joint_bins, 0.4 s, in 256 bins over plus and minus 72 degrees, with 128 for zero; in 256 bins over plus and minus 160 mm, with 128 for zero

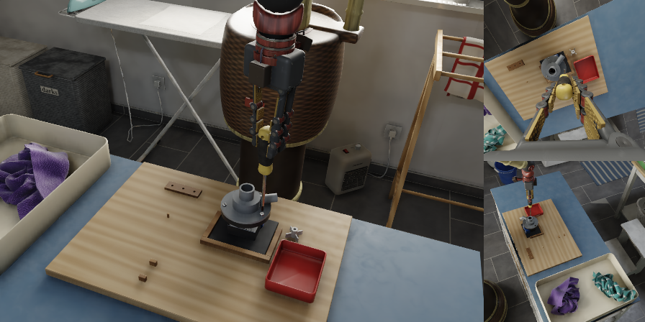R joints -19 22 26 81 0 50 33, 624 209 294, -1 0 -100, 24 97 0, 31. Torso joints 413. Camera 1292 459 759, -74 -33 -59, -44 90 4

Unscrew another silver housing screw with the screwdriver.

128 127 128 129 128 127 219 0 128
